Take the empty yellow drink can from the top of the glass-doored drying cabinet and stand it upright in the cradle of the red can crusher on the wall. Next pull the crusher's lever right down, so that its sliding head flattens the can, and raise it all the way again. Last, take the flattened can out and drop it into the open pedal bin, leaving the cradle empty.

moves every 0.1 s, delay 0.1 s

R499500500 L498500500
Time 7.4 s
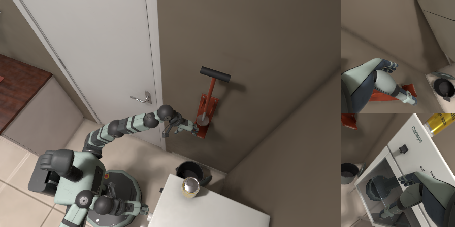C561 R458763272499600499600501494080t513490603i518589604m503590605r489590602e392727228 L518742356499600500400499506081t513510603i518411604m503411605r489410602e432737359

R494502501
R487507501e501504492
R479514503e500506488
R474520506e499506488
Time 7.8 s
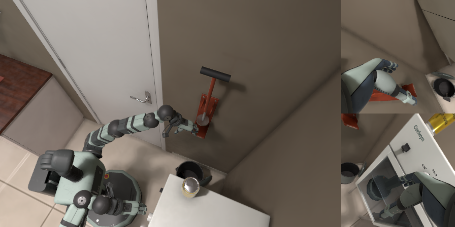C561 R454766273500600499600500494080t513490603i518589604m503590605r489590602e391729225 L518742355499600500400499506081t513510603i518411604m503411605r489410602e432737359

R476523513
R483524520
R490520522
R496513519
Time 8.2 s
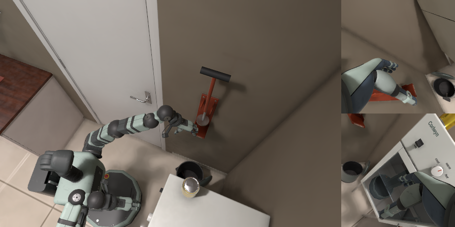C561 R446776279500600499600500494080t513490603i518589604m503590605r489590602e392729225 L517742355499600500400499506081t513510603i518411604m503411605r489410602e432737359

R498506512
R499502505
hold
hold
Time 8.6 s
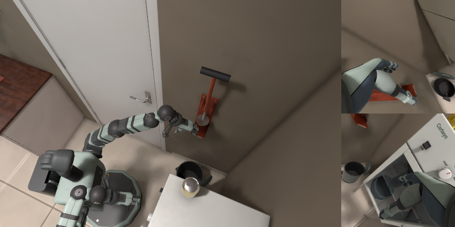C561 R446778283500600499600500494080t513490603i518589604m503590605r489590602e393728227 L518742355499600500400499506081t513510603i518411604m503411605r489410602e432737359

hold
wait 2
R498499500
hold
R498499500
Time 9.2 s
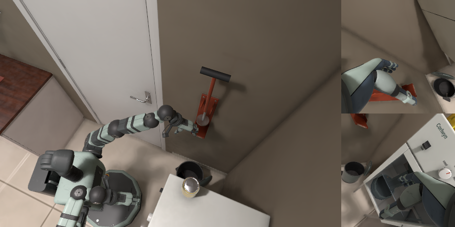C561 R446777282500600499600500494080t513490603i518589604m503590605r489590602e393728227 L518742355499600500400499506081t513510603i518411604m503411605r489410602e432737359

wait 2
R499499500 L498499501
R499495500e502495499 L498494500e501496500
R499487500e502487499 L499487500e501488500
R498479501e502481500 L499479500e503483500
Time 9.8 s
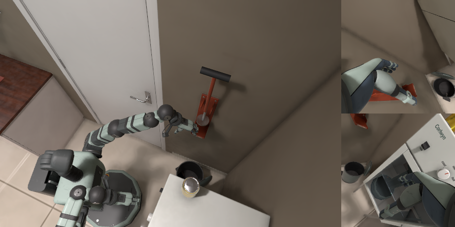C561 R446775282500600499600500494080t513490603i518589604m503590605r489590602e393725227 L518740355499600500400499506081t513510603i518411604m503411605r489410602e432734359

R498474501e500479501 L498475501e508486499
R499474500e499479501 L498474501e510488499
R499478500e500480500 L498478500e504483499
R499480500e501480499 L499481500e501480500
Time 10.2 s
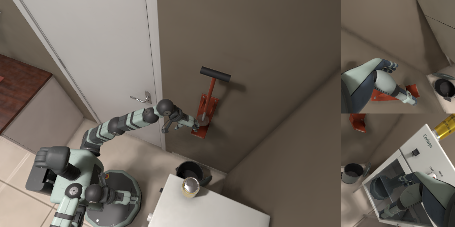C561 R446764283500600499600500494080t513490603i518589604m503590605r489590602e393716227 L518729356499600500400499506081t513510603i518411604m503411605r489410602e434727359

R499479500e501480500 L498479500e502481500
R498479500e501480500 L498479500e502481500
R498483500e503481499 L498483500e497477500
R499490500e504485498 L498490500e493478500
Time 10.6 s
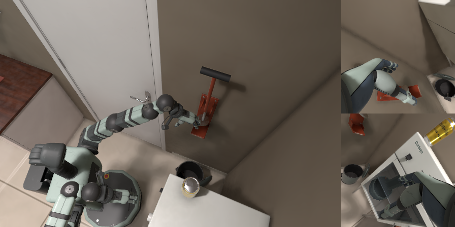C561 R446755282500600499600500494080t513490603i518589604m503590605r489590602e393707227 L518721356499600500400499506081t513510603i518411604m503411605r489410602e433717359

hold
hold
hold
R499499501
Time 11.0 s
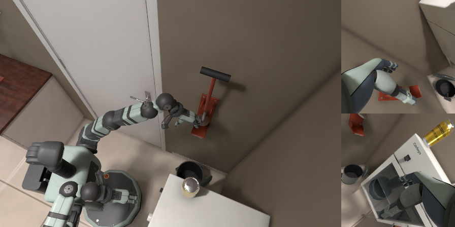C561 R446755282500600499600500494080t513490603i518589604m503590605r489590602e393706227 L518720355499600500400499506081t513510603i518411604m503411605r489410602e432714359

hold
L497498497501502499500
L496496492503505497500
L494494486505509496500
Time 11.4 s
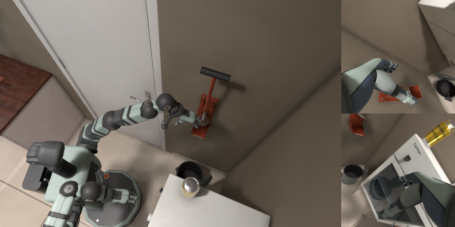C561 R446755283500600499600500494080t513490603i518589604m503590605r489590602e393705227 L518719354501600502400501510081t513510603i518411604m503411605r489410602e430713359

L492492481507513494500
L491491478508515493500
L489491478508515493500
L488491478509514492500
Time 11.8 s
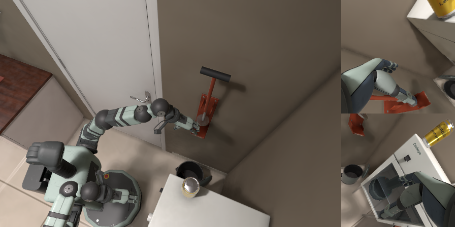C561 R446755282500600499600500494080t513490603i518589604m503590605r489590602e393705227 L515716345511599512405507531081t513510603i518411604m503411605r489410602e423708358

L487492479509514492500
L486493480508514492500
L485494481508514491500
L484494482508514490500
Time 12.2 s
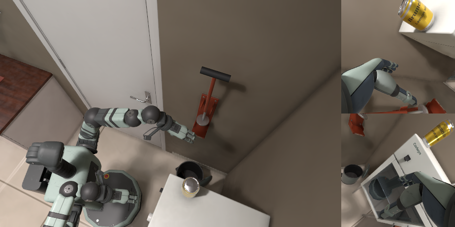C561 R446755282500600499600500494080t513490603i518589604m503590605r489590602e393705227 L510713336527594520415514551081t513510603i518411604m503411605r489410602e412703358

L484495483508514490500
L484496483507514490500e482494510
L484497483507514490500e490497519
L484497484507514490500e496499524
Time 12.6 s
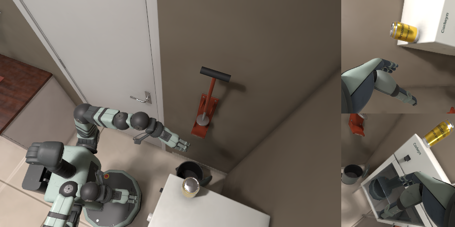C561 R446755282500600499600500494080t513490603i518589604m503590605r489590602e393706227 L504711328546586523431519570081t513510603i518411604m503411605r489410602e404700363

L484498486507513490500e499500525
L484499485508513489500e499501524
L484499484507514489500e499502521
L484499483507514489500e499503519
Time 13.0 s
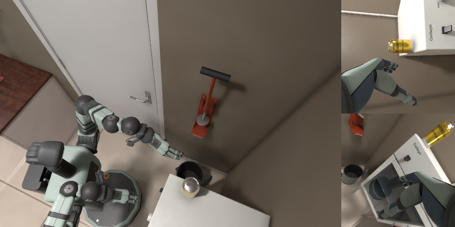C561 R446755283500600499600500494080t513490603i518589604m503590605r489590602e394705227 L498710322564574520450520584081t513510603i518411604m503411605r489410602e403700373

L485499483506514489500e500503517
L487501483506513489500e503504516
L489501482506514489500e508506515
L490502481507514490500e512507513
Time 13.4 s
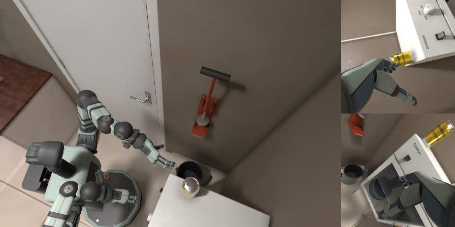C561 R446755283500600499600500494080t513490603i518589604m503590605r489590602e394706227 L493710314579560512472518594081t513510603i518411604m503411605r489410602e404702381

L492502479507514489500e516507511
L494501477506514489500e519508507
L496501475506514490500e520508503
L499502473507514490500e517506496
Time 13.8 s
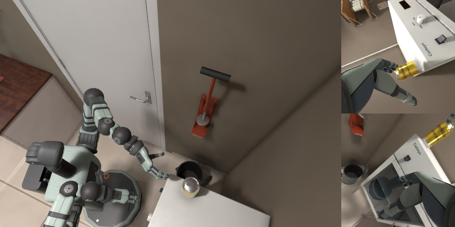C561 R446755283500600499600500494080t513490603i518589604m503590605r489590602e394705227 L491710303589546499495511599081t513510603i518411604m503411605r489410602e411705384

L502501470507513490500e515503489
L505501471507511491500
L505500476505509493500
L504500485503506496500
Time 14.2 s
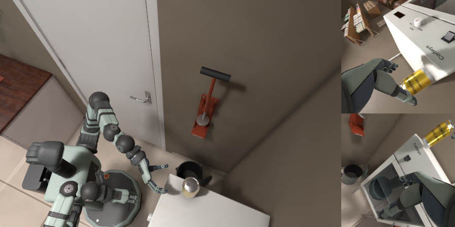C561 R446755282500600499600500494080t513490603i518589604m503590605r489590602e393705227 L494710291593535488512501599081t513510603i518411604m503411605r489410602e416706379

hold
hold
hold
L498499501
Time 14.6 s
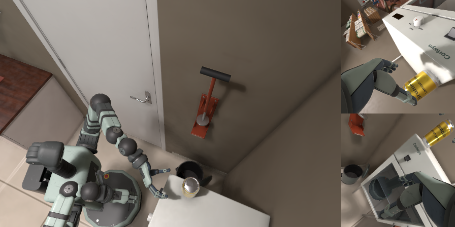C561 R446755282500600499600500494080t513490603i518589604m503590605r489590602e393705227 L494710290593534486515500599081t513510603i518411604m503411605r489410602e417706378

hold
L497499500
hold
hold
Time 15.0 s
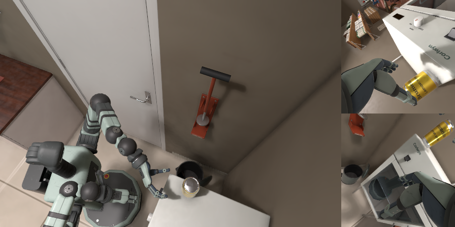C561 R446755282500600499600500494080t513490603i518589604m503590605r489590602e393705227 L494710289593534486515500599081t513510603i518411604m503411605r489410602e417706378

hold
L509504500
L520509499
L528510498
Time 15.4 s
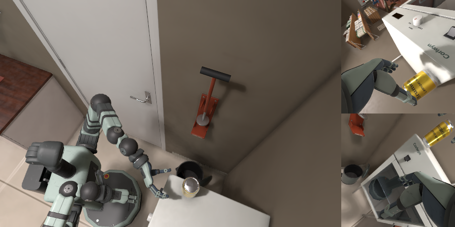C561 R446755283500600499600500494080t513490603i518589604m503590605r489590602e393705227 L497711289593534486514500599081t513510603i518411604m503411605r489410602e418707377

L530508497
L528505496
L524501497
L520499498
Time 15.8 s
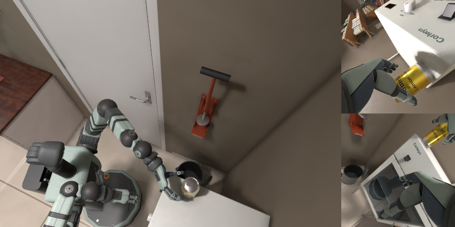C561 R446755282500600499600500494080t513490603i518589604m503590605r489590602e393705227 L511715288593534486514500599081t513510603i518411604m503411605r489410602e426710371

L516499498
L509500499
L502500500
hold
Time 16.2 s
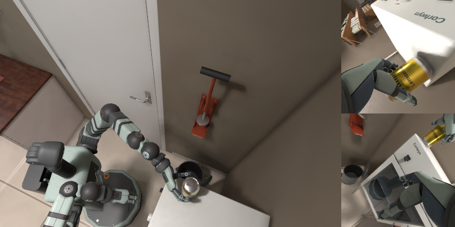C561 R446755282500600499600500494080t513490603i518589604m503590605r489590602e393705227 L516715287593534486514500599081t513510603i518411604m503411605r489410602e428712368

hold
Lt500499501i500502501m500502500r500502500
Lt500496501i500505501m500505500r500505500
Lt500496501m500505500r500505500
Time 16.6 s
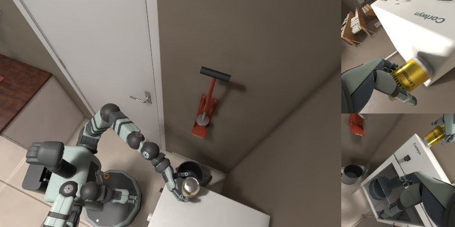C561 R446755282500600499600500494080t513490603i518589604m503590605r489590602e393705227 L516715287593534486514500599081t513509604i518414605m503413605r490412602e428712368

Lt500494501i500505500m500505500r500505500
Lt500493500i500505500m500505500r500505500
Li500505500m500505500r500505500
Lt500496500i500505500m500505500r500505500
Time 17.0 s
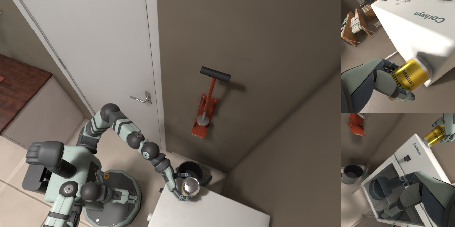C561 R446755282500600499600500494080t513490603i518589604m503590605r489590602e393705227 L516715287593534486514500599069t513501604i518421605m503419605r490419602e428712368

Lt500494500i500505500m500505500r500505500
Lt500494500i500505500m500505500r500505500
Lt500499500i500501500m500505500r500505500
Lt500497500i500501500m500501500r500502500
Lt500493500i500502500r500501500
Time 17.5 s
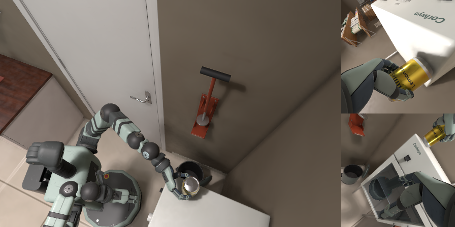C561 R446755282500600499600500494080t513490603i518589604m503590605r489590602e393705227 L516715287593534486514500599063t513499604i518424605m503424605r490425602e428712368

Lt500493501
Li500503500
Lm500501500
hold
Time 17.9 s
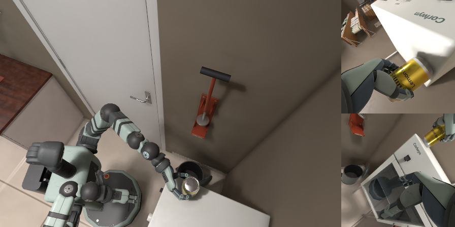C561 R446755282500600499600500494080t513490603i518589604m503590605r489590602e393705227 L516715287593534486514500599062t513498605i518424605m503423605r489424602e428712368

Lr500501500
L498498501
L494490501
L489481504
L488477514500497501500
L492480527501494501500e490494508
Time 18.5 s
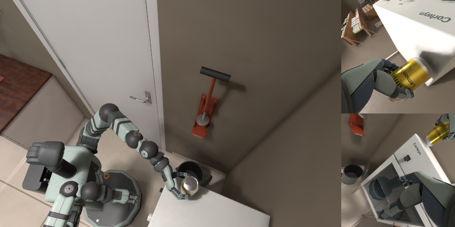C561 R446755282500600499600500494080t513490603i518589604m503590605r489590602e393705227 L513710288593534487514500599062t513498605i518424605m503423605r489424602e425710368

L501496539501490501500e493497516
L509513545501487501500e494500522
L513525545501485500500e496502523
L513531542500484500500
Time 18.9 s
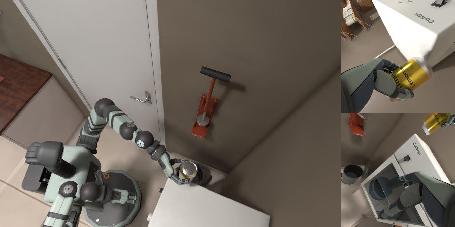C561 R446755282500600499600500494080t513490603i518589604m503590605r489590602e393705227 L515711305593536503498499600062t513498605i518424605m503423605r489424602e422709377

L511535538500484499500
L509538535500484499500
L508540532500484499500
L509542531500484499500
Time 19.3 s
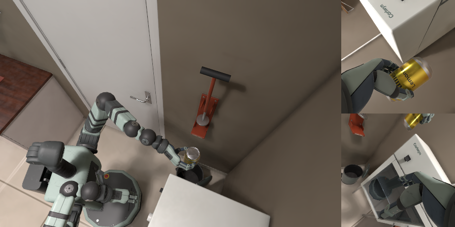C561 R446755283500600499600500494080t513490603i518589604m503590605r489590602e393705227 L520727323590535525474499596062t513498605i518424605m503423605r489424602e422711384

L510543530500485499500e510508505
L510544529500485499500e513510503
L509544528500486500500t499494500e514510499
L508545527500486500500e516510497
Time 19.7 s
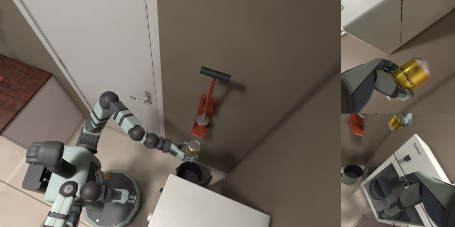C561 R446755283500600499600500494080t513490603i518589604m503590605r489590602e393706227 L525746336583534545453500588062t513498605i518424605m503423605r489424602e426715385

L508545526500486499500e518512494
L509545526500486500500e520514492
L509545526500487500500e522517491
L510546526500487500500e523519490
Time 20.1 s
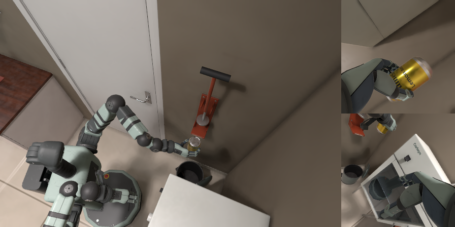C561 R446755283500600499600500494080t513490603i518589604m503590605r489590602e393705227 L529766349572534561435500576062t513498605i518424605m503423605r489424602e435720383

L510545525499487500500e524522489
L510545526499486500500e524525489
L510545526500487500500
L510545526500487501500
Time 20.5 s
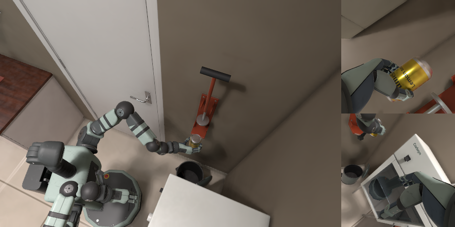C561 R446755283500600499600500494080t513490603i518589604m503590605r489590602e393705227 L533786360558534574421500562062t513498605i518424605m503423605r489424602e445731378

L510544527500486500500
L510542526500486500500
L508533521500488500500
L505521514500491499500
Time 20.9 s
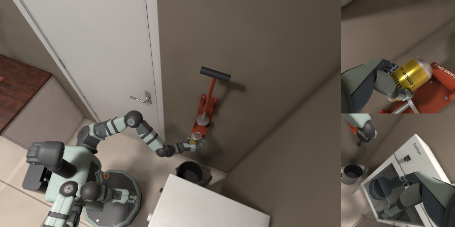C561 R446755283500600499600500494080t513490603i518589604m503590605r489590602e393705227 L537805372541535584410499544062t513498605i518424605m503423605r489424602e453744372

L501509507
hold
L498498500500500500500
L499499500
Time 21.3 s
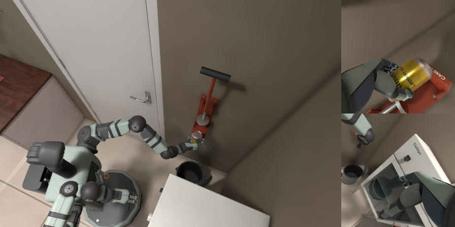C561 R446755283500600499600500494080t513490603i518589604m503590605r489590602e393705227 L538809375537534586408500539062t513498605i518424605m503423605r489424602e454747371

hold
L500500501
L502500509
L505501518e500504512
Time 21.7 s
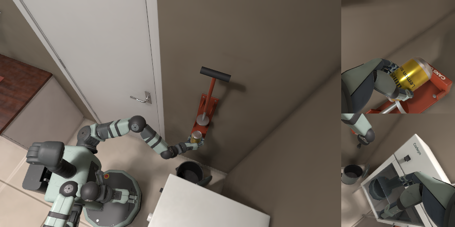C561 R446755282500600499600500494080t513490603i518589604m503590605r489590602e393705227 L539810375537534586408500539062t513498605i518424605m503423605r489424602e454747372

L508502525
L509504528
L509503527
L508501523
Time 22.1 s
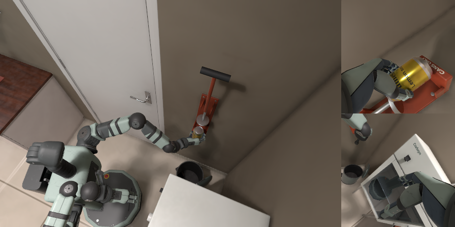C561 R446755283500600499600500494080t513490603i518589604m503590605r489590602e393705227 L543811386537534587408500539062t513498605i518424605m503423605r489424602e454749378

L507500521
L506500519
L506501517
L504503513
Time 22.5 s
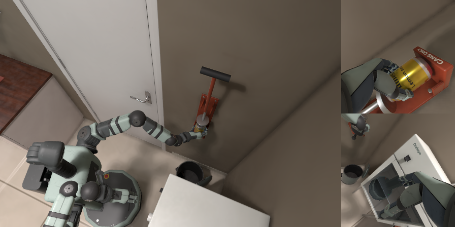C561 R446755283500600499600500494080t513490603i518589604m503590605r489590602e393705227 L546812394537534587408500539062t513498605i518424605m503423605r489424602e453749380

L502505508
L500505502
hold
Lt503494500
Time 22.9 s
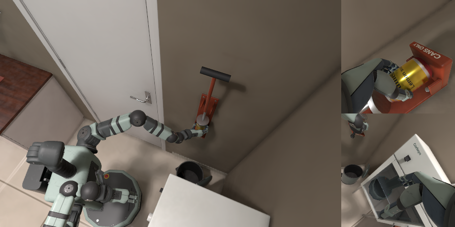C561 R446755283500600499600500494080t513490603i518589604m503590605r489590602e393705227 L548813398537534587408500539062t511498604i517424605m503423605r489424602e454751381

L499502500
hold
L499499500500500500500
hold
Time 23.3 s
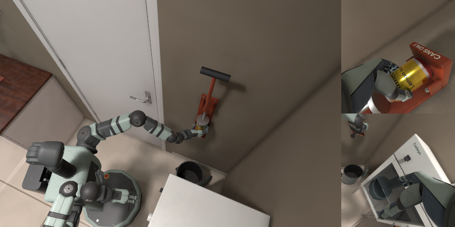C561 R446755283500600499600500494080t513490603i518589604m503590605r489590602e393705227 L548813398537534587408500539062t511498604i517424605m503423605r489424602e454751381

hold
hold
L499499500
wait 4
Lt501497500i500501500r500501500
Lt500501500i500499500m500499500r500499500
hold
Lt500501500i500499500m500499500r500499500
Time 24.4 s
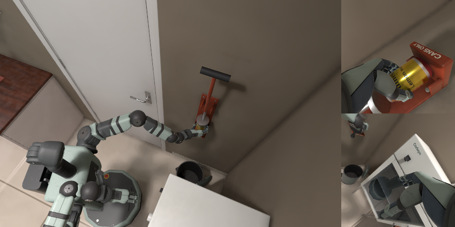C561 R446755283500600499600500494080t513490603i518589604m503590605r489590602e393705227 L548813398537534587408500539064t512500604i517423605m503423605r489423602e454751381

Lt500501500i500499500m500499500r500499500
Lt500502500i500498500m500498500r500498500
Lt500505500i500494500m500494500r500495500
Lt501507500i500494501m500492500r500492500
Lt501506500i500494500m500493500r500493500
Li500496500
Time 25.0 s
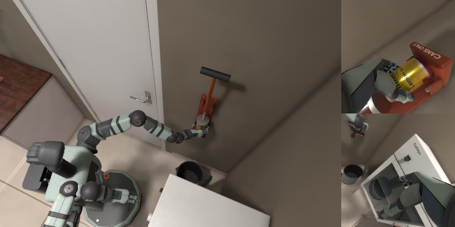C561 R446755283500600499600500494080t513490603i518589604m503590605r489590602e393705227 L548813398537534586408500539078t512506604i518416606m503416605r489416602e454751381

Lm500499500
hold
L495500493
L491502482
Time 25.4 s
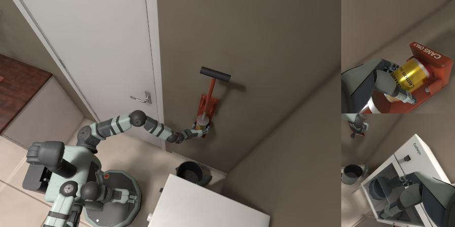C561 R446755283500600499600500494080t513490603i518589604m503590605r489590602e393705227 L548813398537534587408500539081t513508604i518415606m503413605r489413602e454751381

L487502472
L485500466
L487488465495500501500
L490472469489500503500
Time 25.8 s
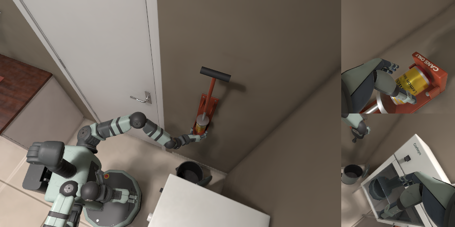C561 R446755283500600499600500494080t513490603i518589604m503590605r489590602e393705227 L543814386537535586408500539081t513508604i518415606m503413605r489413602e454748376

L493461475484501503500
L495458483482502503500e485476517
L497458489481503502500
L497459492481504502500
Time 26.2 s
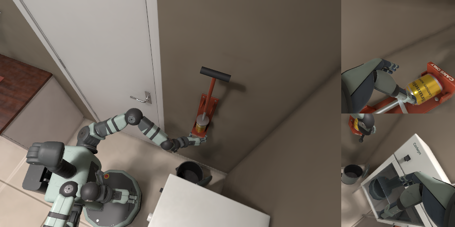C561 R446755282500600499600500494080t513490603i518589604m503590605r489590602e393706227 L540798375537556574409506540081t513508604i518415606m503413605r489413602e447737382

L497461493482504501500
L497462494482504500500
L496464496482505500500
L495464497481505499500
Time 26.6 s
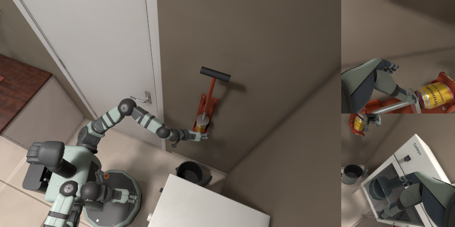C561 R446755283500600499600500494080t513490603i518589604m503590605r489590602e393706227 L540782372540574554411517543081t513508604i518415606m503413605r489413602e440731391

L494465499482505499500
L494466500482506498500e488502522
L494467500482506498500e489505522
L494469500482505497500
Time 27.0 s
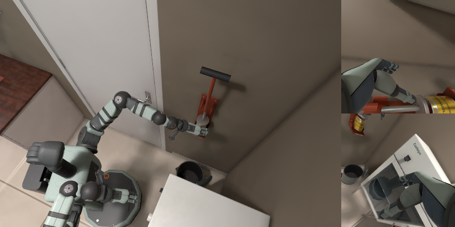C561 R446755283500600499600500494080t513490603i518589604m503590605r489590602e393706227 L538768371545585528415530544081t513508604i518415606m503413605r489413602e433731401

L493470500482505497500
L492471501482506497500
L492471501483506496500
L493472502482505495500
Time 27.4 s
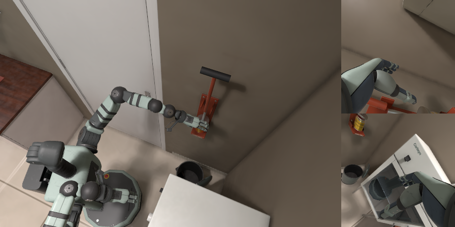C561 R446755283500600499600500494080t513490603i518589604m503590605r489590602e393706227 L536755370550587501421545540081t513508604i518415606m503413605r489413602e428733409

L493474502482505495500
L492475503482505495500
L492476503483505495500
L492476503483505495500
